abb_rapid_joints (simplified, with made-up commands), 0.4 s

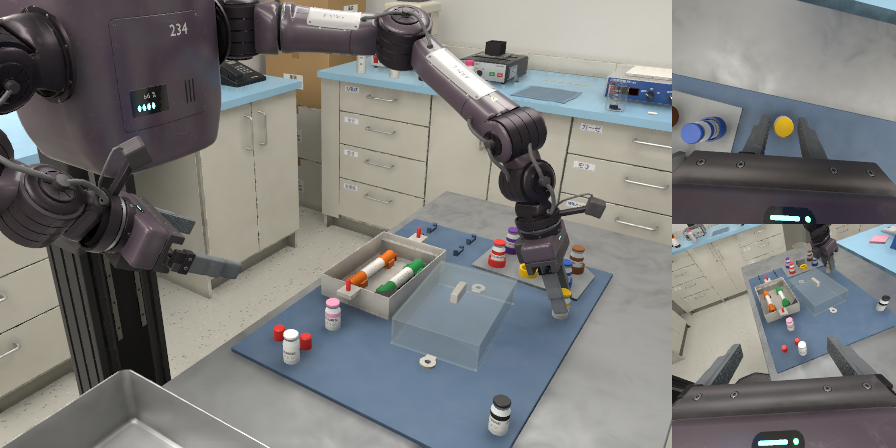R joints -20 59 24 137 -67 20 -121, 351 -143 1072, 19 84 -51, 95 -28 -11, 110. L joints 89 33 -117 60 -47 -2 -52, 694 297 891, 39 5 -92, 12 -99 0, 36. Torso joints 778. Base. Camera 868 -600 1420, -52 74 -43, 82 57 0
T_ROB_R: MoveAbsJ [-19.8,59.0,23.7,136.8,-66.7,19.8,-120.6], v10, fine, tool0;
T_ROB_R: g_MoveTo 110.0;
T_ROB_L: MoveAbsJ [88.9,33.1,-116.7,59.5,-46.7,-1.6,-52.0], v10, fine, tool0;
T_ROB_L: g_MoveTo 36.0;
Set_torso [778.1];
Set_base [0.0,0.0,0.0];

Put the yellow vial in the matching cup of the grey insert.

T_ROB_L: MoveAbsJ [89.2,33.3,-116.6,59.9,-47.1,-1.7,-51.7], v10, fine, tool0;
T_ROB_L: g_MoveTo 18.8;
Set_base [0.1,0.1,0.0];
